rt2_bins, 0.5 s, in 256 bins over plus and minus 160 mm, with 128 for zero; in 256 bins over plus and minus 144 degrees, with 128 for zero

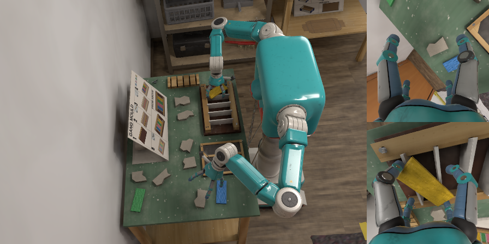R 326 -173 52, 1 0 -100, 80 60 1, 113, tips 0 -64 123, 53 0 125, 0 63 123, -55 0 125. L 399 425 145, 43 18 -89, 4 -98 -18, 126, tips 0 73 123, 73 0 123, 0 -73 123, -73 0 123. Base. Camera 348 1031 1509, 9 -56 -82, -99 -1 -11

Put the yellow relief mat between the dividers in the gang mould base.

0 139 128 142 132 120 108 57 128 128 128 128 128 128 128 128 128 128 128 128 128 128 128 128 128 128 0 128 128 128 128 128 128 128 128 128 128 128 128 128 128 128
